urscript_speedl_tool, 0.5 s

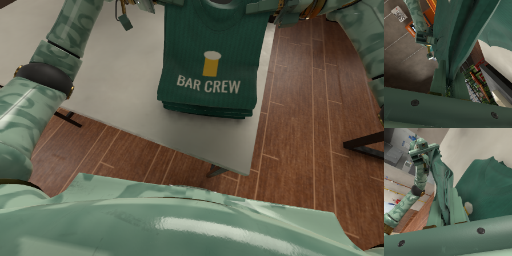R 157 187 430, -96 22 18, 29 68 68, 8. L -34 180 457, 98 20 -7, -9 68 73, 8. Base. Head 8 66. Camera 372, 0 91 41, 100 0 0

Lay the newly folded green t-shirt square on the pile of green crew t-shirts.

speedl(in_tool([-0.017, 0.086, 0.019, -0.12, -0.02, 0.38]), a=5) # right
rq_move(244) # right
speedl(in_tool([0.018, 0.088, 0.019, -0.12, 0.03, -0.37]), a=5) # left
rq_move(244) # left
set_base([0.000, 0.000, 0.000])
set_head([0.00, 0.00])
